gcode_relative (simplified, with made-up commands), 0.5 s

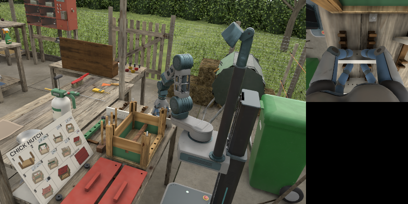R 386 -197 72, 0 0 -100, 71 -71 0, 40, tips 0 -29 157, 29 0 157, 0 29 157, -30 0 157. Base. Camera 4 1245 950, 26 -85 -45, -94 -33 8

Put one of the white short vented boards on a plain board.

G91 G1 X0.0 Y0.1 Z-6.8 A0.0 B0.0 C0.0 S39.5
